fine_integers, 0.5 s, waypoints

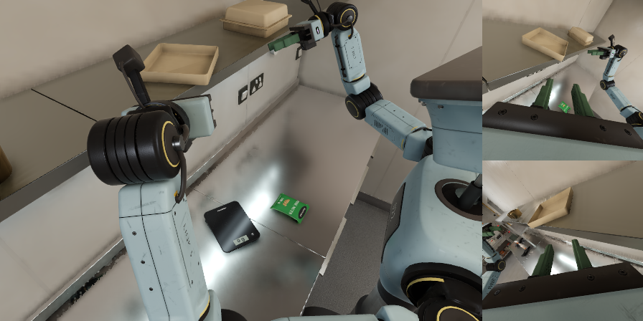R 527 -264 1634, 65 69 -32, 62 -72 -30, 36. L 499 174 1672, 39 -87 -31, -87 -46 19, 37. Camera 228 498 1917, 34 -66 -66, -88 -48 3
52724,-26399,163397,-20802,-5226,-12877,3620,49895,17431,167246,18542,-9428,11767,3658

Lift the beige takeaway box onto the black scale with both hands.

66101,-19637,168390,-25707,-5502,-12801,2220,58642,-385,168344,19579,-12299,11432,2158
